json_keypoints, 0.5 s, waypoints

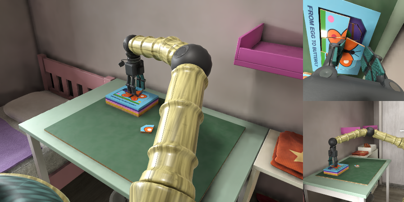R 985 -195 83, 7 -6 -100, 75 -66 9, 55. Camera -114 -228 619, 87 -4 -49, -3 -100 2
{"arm": {"points": [976.9, -188.2, 202.4, 956.9, -170.8, 79.5, 1012.8, -220.0, 86.2]}}

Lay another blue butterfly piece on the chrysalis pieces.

{"arm": {"points": [973.7, -188.5, 196.1, 955.1, -172.3, 73.4, 1008.3, -219.1, 79.8]}}
